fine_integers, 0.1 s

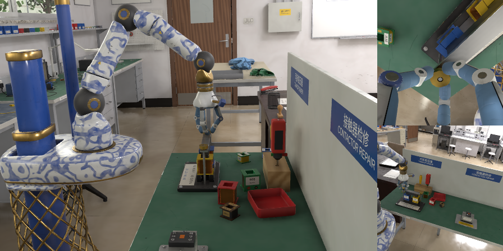R 486 26 151, 1 0 -100, -97 -24 -1, 22, tips 0 -19 145, 19 1 145, -12 16 145. Base. Camera 575 -1365 545, -11 96 -26, 99 10 -4
48590,2607,15108,-24664,19405,-135,2207,0,-1878,14479,1852,125,14496,-1183,1583,14495,0,0,0

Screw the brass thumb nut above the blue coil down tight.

48522,2672,15380,-24576,19535,-123,1729,0,-1978,14479,1952,125,14496,-1283,1583,14495,2,18,2
